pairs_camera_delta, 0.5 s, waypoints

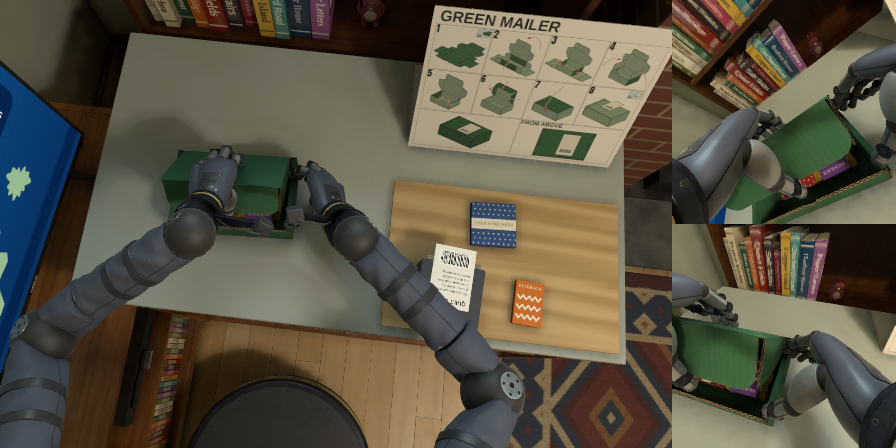R -82 -49 1009, -58 16 80, 11 -96 27, 83, tips 15 -3 124, 21 95 125, 4 96 125, -13 96 121, -28 97 106. L -188 -67 975, 1 12 99, -6 99 -12, 89, tips 15 8 124, 21 -96 125, 4 -96 125, -12 -95 122, -28 -95 107. Base. Camera 1214, 0 -24 -97

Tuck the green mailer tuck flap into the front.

R: position x=+0 y=+4 z=+9 rotation rx=-0.8 ry=+0.5 rz=-0.2 grip=-1 thumb thumb_x=-4 thumb_y=+0 thumb_z=+0 index index_x=-2 index_y=-1 index_z=+0 middle middle_x=+0 middle_y=+0 middle_z=+0 ring ring_x=+0 ring_y=+0 ring_z=+0 little little_x=+0 little_y=+1 little_z=+0 | L: position x=+0 y=+5 z=-1 rotation rx=+3.1 ry=+0.1 rz=+0.0 grip=-37 thumb thumb_x=+2 thumb_y=-46 thumb_z=-2 index index_x=-1 index_y=+25 index_z=+1 middle middle_x=+0 middle_y=+14 middle_z=+0 ring ring_x=+0 ring_y=+7 ring_z=+1 little little_x=+0 little_y=+4 little_z=+1 | base forward=+0 left=+0 turn_left=+0.0
